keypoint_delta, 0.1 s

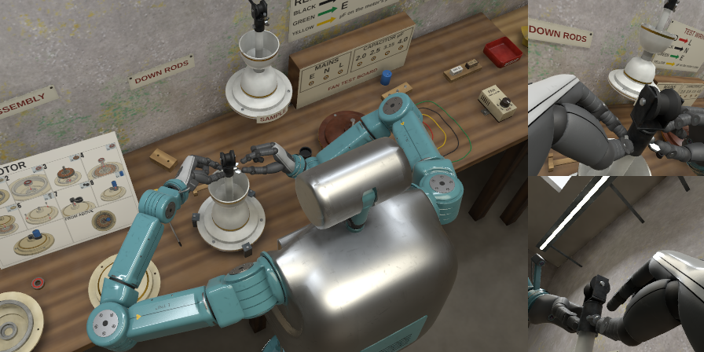R -31 1299 856, -94 -3 -33, -7 -95 29, 5, tips 15 32 125, 15 61 126, 6 43 75. L -99 1296 834, 81 51 27, 33 -3 -94, 0, tips 15 -36 123, 16 -55 125, 7 -45 63. Base. Camera 2452, 1 84 53, 100 -1 0

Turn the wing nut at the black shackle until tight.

R490500496499496502500504500t500501500i500499500m499500500 L500500500501500496498500504t504472486i506530484m500500501 B500500500
